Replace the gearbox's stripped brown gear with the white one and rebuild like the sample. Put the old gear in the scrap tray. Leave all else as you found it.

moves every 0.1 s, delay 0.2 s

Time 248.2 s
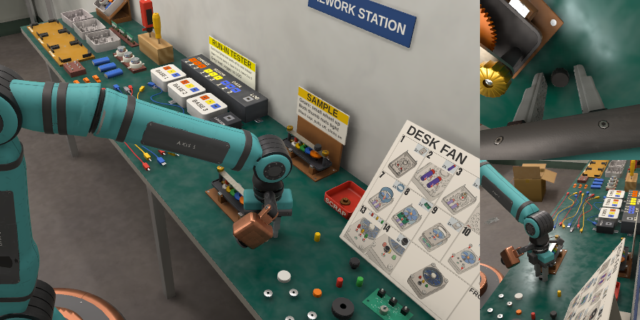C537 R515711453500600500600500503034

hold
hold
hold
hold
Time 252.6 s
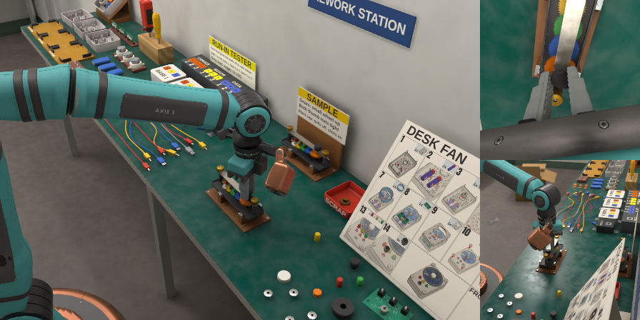C537 R503693471500600500552500586019

R499499500
R499497500
R499496500
hold
R498497500500500499500
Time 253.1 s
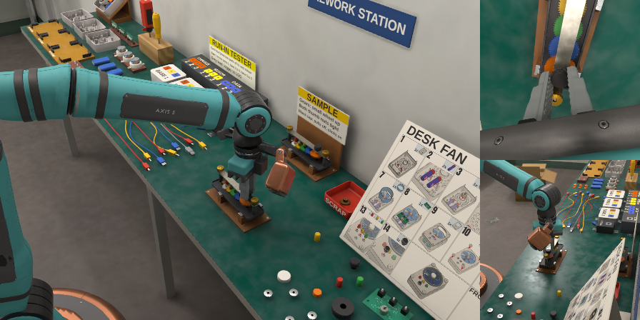C537 R503693471499600500552501586019

hold
hold
R499497500
hold
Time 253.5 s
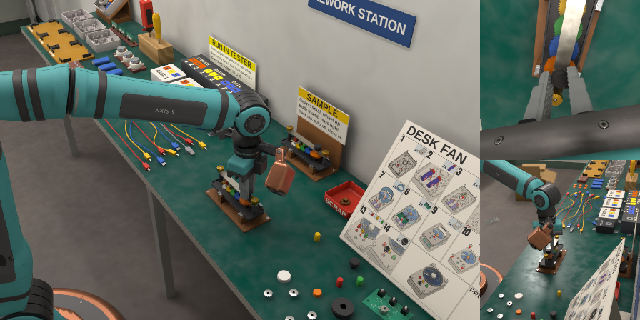C537 R503693471500600500552500586019

R499498500
R499499500
R499500500
hold
R499500500500500500515
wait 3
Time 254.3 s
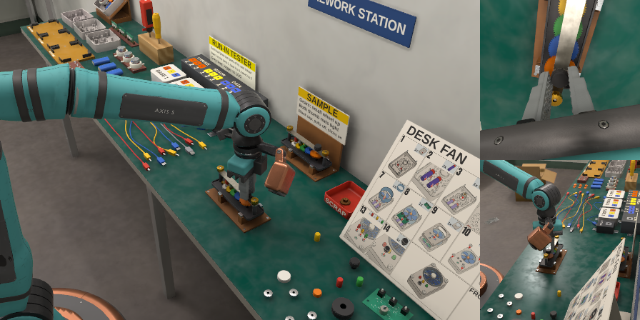C537 R503694471500600500552500586034

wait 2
R499490500
R498480499500500500540
R494464498500500500540
R489454497500500500540
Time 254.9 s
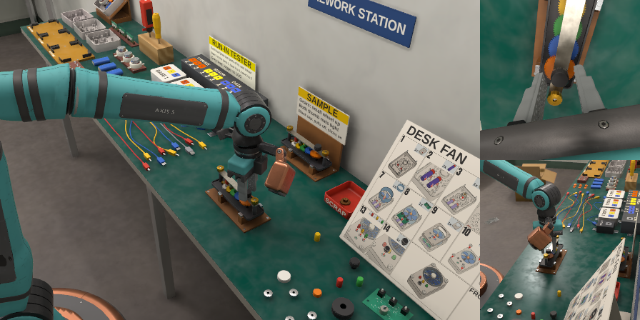C537 R503691471500600500552500586038

R480447494500500500520
R473446492
R470453491
R471461491
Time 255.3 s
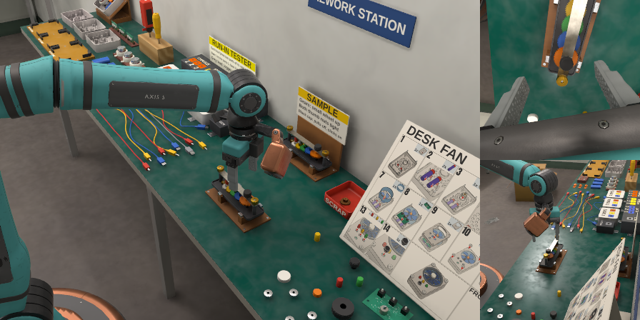C537 R498676469500600500552500586080

R477473493500500500500
R483482495
R489489497
hold
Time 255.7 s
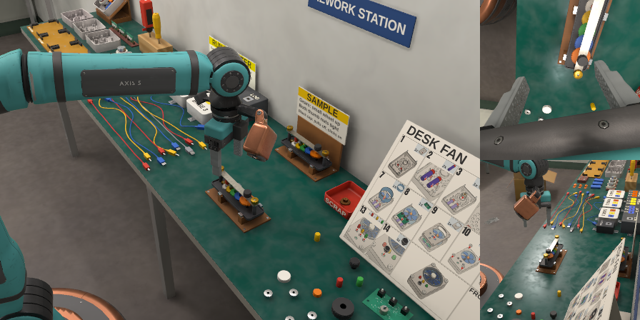C537 R490665467500600500552500586080

R496497499
R498498499
hold
hold
hold
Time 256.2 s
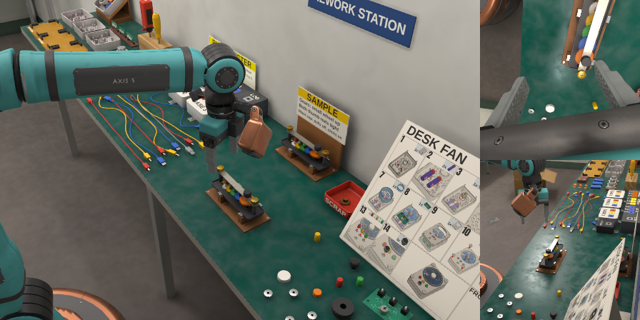C537 R489664466500600500552500586080

hold
hold
hold
R499500500
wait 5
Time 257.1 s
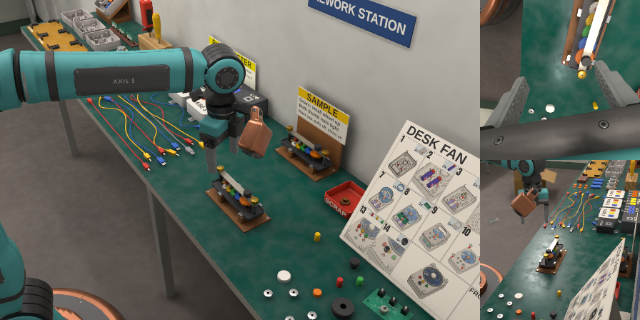C537 R489664466500600500552500586080

hold
hold
hold
hold
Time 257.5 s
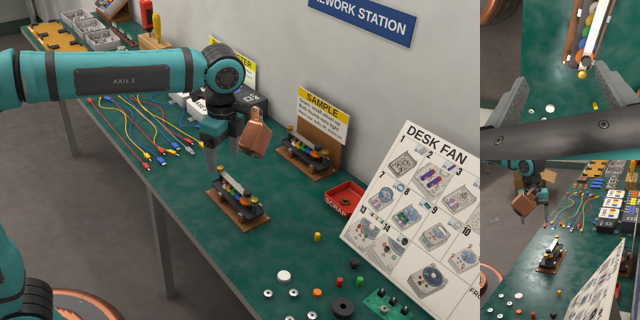C537 R489664466500600500552500586080

hold
hold
hold
hold
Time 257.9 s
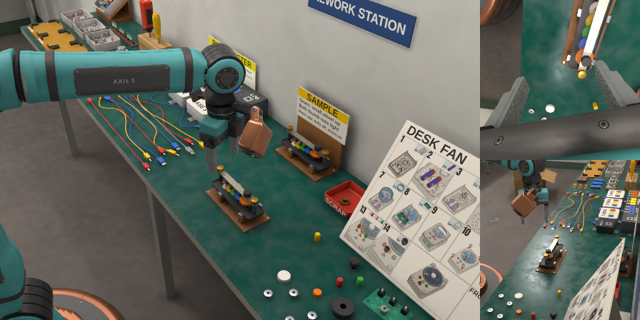C537 R489664466500600500552500586080

done
